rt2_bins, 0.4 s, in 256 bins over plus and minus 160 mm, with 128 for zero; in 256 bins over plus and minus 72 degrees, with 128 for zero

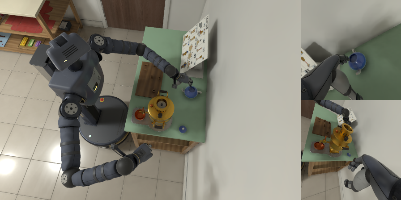R 485 -349 294, 0 0 -100, 57 82 0, 34, tips 15 22 125, 23 71 125, 7 71 126, -10 40 66, -21 39 59. L 659 197 102, -1 0 -100, -96 -27 1, 96, tips 15 18 119, 21 -112 120, 4 -113 122, -13 -114 118, -28 -110 99. Base. Camera 542 -484 1313, -7 40 -92, 98 19 1

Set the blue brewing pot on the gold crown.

0 122 125 153 128 128 125 166 128 128 128 128 128 128 128 128 128 128 128 128 128 128 128 185 129 124 128 128 155 0 128 128 128 128 128 128 128 128 128 128 128 128 128 128 128 128 128 128
